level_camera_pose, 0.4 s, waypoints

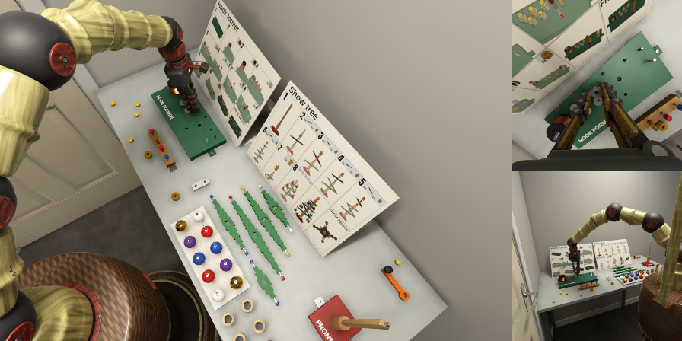R -211 806 679, 9 100 -2, -12 -1 -99, 21. Base. Camera 877, 1 89 46, 100 -1 0
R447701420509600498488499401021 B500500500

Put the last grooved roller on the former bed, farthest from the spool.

R447702420509600499488500401000
